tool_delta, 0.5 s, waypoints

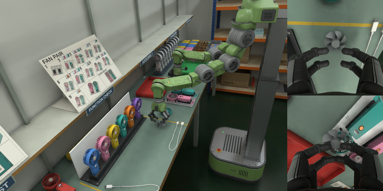R 179 832 1520, -8 100 -2, 33 1 -94, 19, tips 18 -16 131, 18 19 132, -18 6 130, -18 -6 130. L 12 870 1098, -5 99 -9, 90 0 -43, 29, tips 18 22 131, 18 -22 130, -18 -22 130, -18 22 130. Base. Camera 913, -5 51 86, 99 10 0

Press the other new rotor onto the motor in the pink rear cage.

R476522516500499500485t500506496i500491495m500493496r500507496 L501500499500500500499t500500500i500500500m500500500r500500501 B500500500
